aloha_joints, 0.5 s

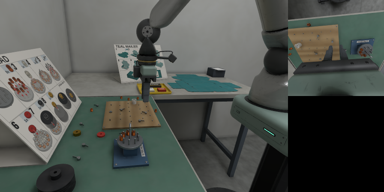R joints 1 28 -9 114 7 39 -15, 500 -66 923, 0 0 -100, -3 100 0, 22. Torso joints 530. Base. Camera 588 476 1133, -14 -93 -35, -99 14 4
[0.010, 0.481, -0.162, 1.981, 0.118, 0.687, -0.270, 0.20, 0.530, 0.000, 0.000, 0.000]

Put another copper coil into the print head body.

[0.260, 0.511, -0.145, 2.117, 0.143, 0.521, -0.545, 0.20, 0.530, 0.000, 0.000, 0.000]
